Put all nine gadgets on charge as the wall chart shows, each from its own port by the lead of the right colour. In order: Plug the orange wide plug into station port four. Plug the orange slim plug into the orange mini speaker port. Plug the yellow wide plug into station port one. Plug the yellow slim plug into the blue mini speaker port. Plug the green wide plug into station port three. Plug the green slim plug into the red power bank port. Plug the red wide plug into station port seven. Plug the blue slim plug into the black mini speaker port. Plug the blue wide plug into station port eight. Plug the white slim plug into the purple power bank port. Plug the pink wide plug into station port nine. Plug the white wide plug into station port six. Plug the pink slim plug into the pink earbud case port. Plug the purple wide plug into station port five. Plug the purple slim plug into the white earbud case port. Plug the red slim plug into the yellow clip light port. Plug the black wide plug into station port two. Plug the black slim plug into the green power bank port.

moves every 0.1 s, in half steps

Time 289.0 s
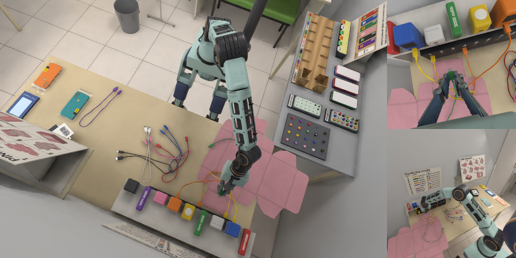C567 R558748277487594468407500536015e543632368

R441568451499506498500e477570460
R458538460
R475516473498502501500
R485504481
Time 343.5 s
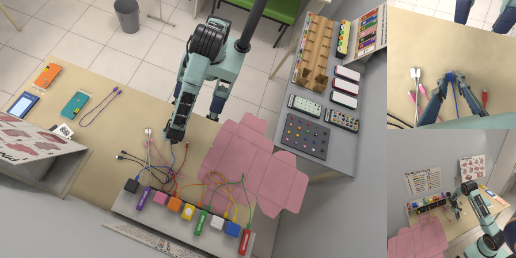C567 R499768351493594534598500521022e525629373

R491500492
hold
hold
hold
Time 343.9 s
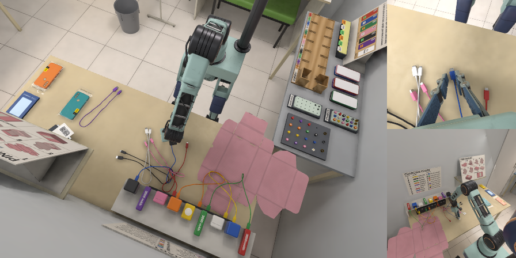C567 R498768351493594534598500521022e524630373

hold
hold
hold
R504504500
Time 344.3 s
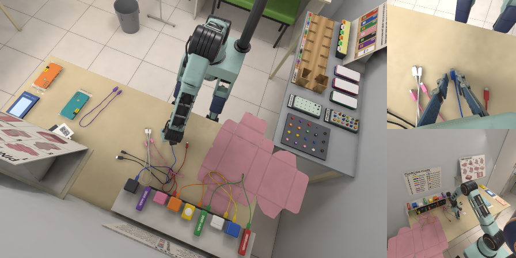C567 R498768351493594534598500521022e524630373

R506506499500502500493
R504506500
hold
hold
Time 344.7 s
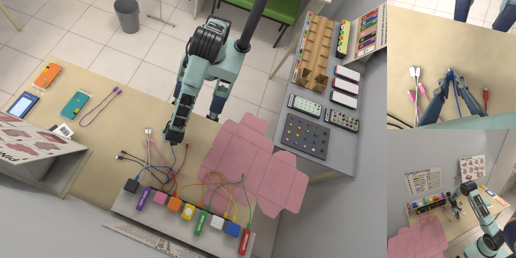C567 R499769351493594534598500520015e524631372

hold
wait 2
R500502500
R500504500
R500506500
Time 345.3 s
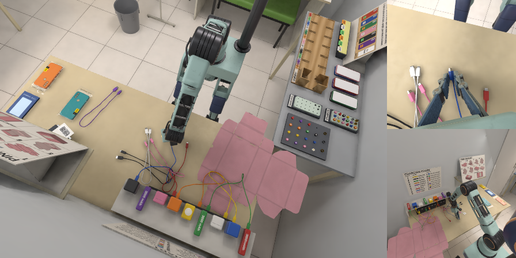C567 R499769351493594534598500520015e524631372

R500506500
hold
hold
R500500500500500500485
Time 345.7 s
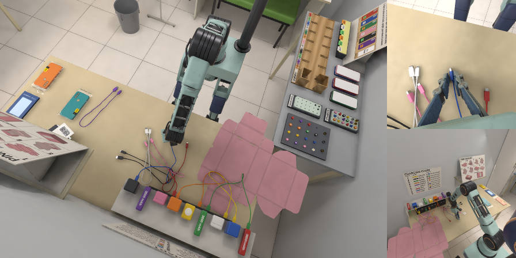C567 R499770351493594534598500520015e524631372

hold
hold
hold
hold
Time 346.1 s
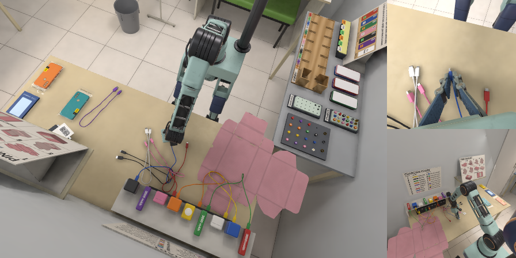C567 R499770351493594534598500520007e524631372

hold
hold
hold
R497496506504500479500
R495492515506502459500
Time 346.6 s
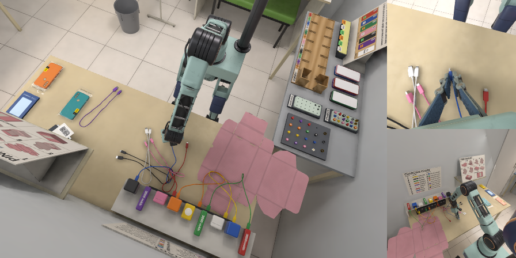C567 R499770351498594535598495521007e521632372

R489492518508504449500
R494492517508502449500
R494494517509502451500
R493498520508502454500
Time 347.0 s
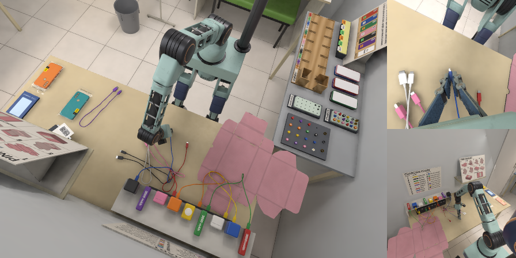C567 R497768355531586541590459518007e501641377

R491502521507504452500
R491504521508504454500
R492506518508502458500e440588516
R495506515508500465500e455580514
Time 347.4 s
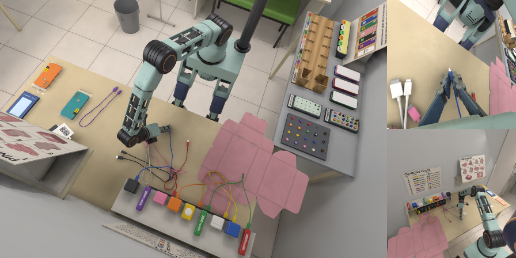C567 R495768359558568544571431513007e487658380

R495506512506500474500e474562508
R498504508502502483514
R499502505500500493508
R501502502502500499500
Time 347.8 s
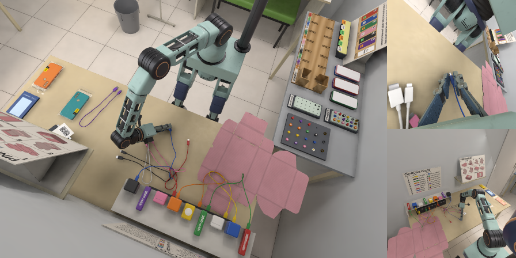C567 R494768360567558546561421511017e483667381

hold
R499500498
R490494494
R480488489500500500507
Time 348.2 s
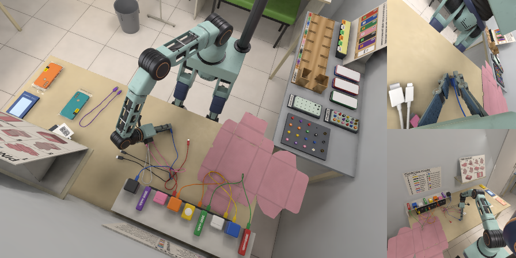C567 R494768360567558546561421510015e483668381

R472482484
R473482485499500503500
R490488494496500525500
R508494507493500548500
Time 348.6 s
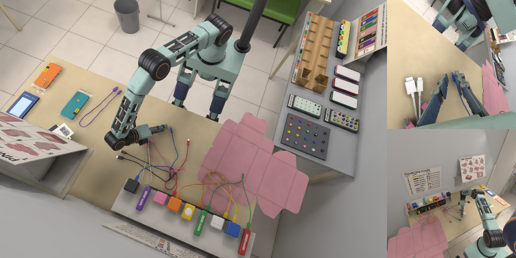C567 R489765357563563545566426511022e484664381

R518492511490498559500
R516494512490500559500
R515494510491500561500
R518494511490500559500e598404499
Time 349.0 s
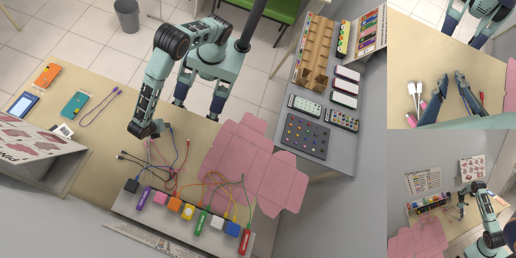C567 R493764360529587539592463515022e501636381

R519494510490498559500e609420497
R517492509493498555500e612442491
R511494503495500535500
hold
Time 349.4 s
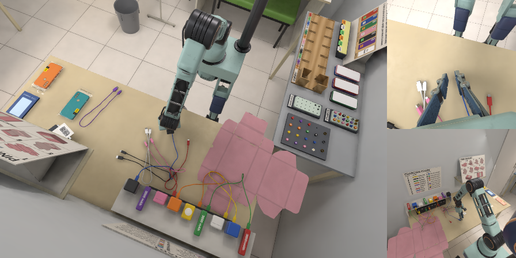C567 R497763362495594533599500516022e522623380

hold
hold
hold
hold
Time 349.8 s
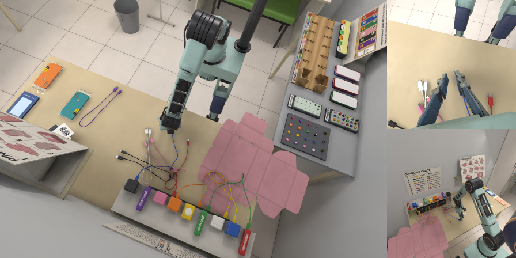C567 R496763362494594533599500516022e522623380

R518502499500500500497
R537504497500498500500
R545504495502490499500
R543504494502486499500
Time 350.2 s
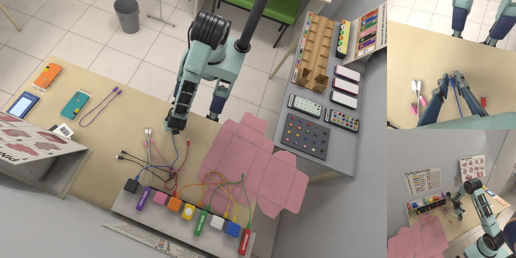C567 R503764361493594533598500520019e526622379

R536512495500488500500
R525518495500492500500e531510482
R506514494
R490506494500498500500
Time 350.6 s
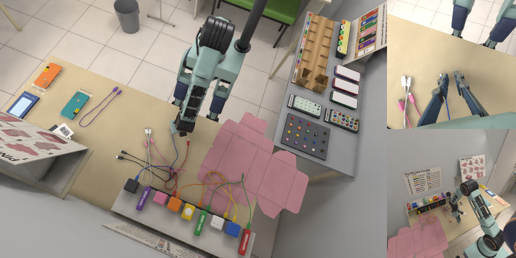C567 R508766360491594533597500526019e531624376

R482502497
R482500497
R482500497
R481502495
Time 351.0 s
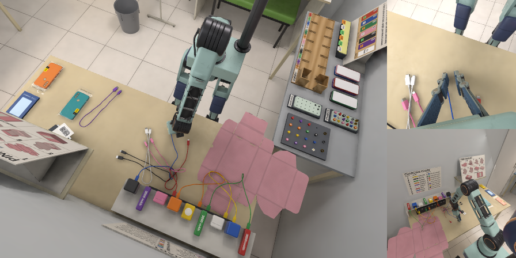C567 R504767360491594533596500526019e529625375

R481502495
R485502497
R490500499
hold
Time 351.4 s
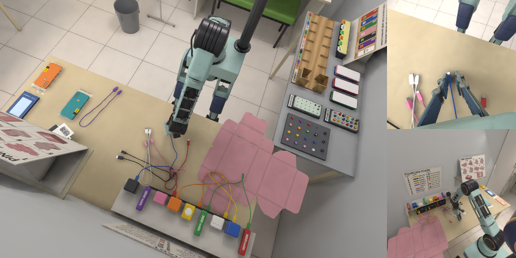C567 R501767359491594533596500526019e528626375

hold
hold
R499502498
R496504498
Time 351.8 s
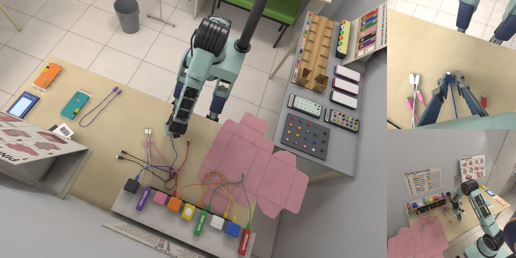C567 R501767359491594533596500526019e528626375

R495504499
R495504499
R497506499
R499508498
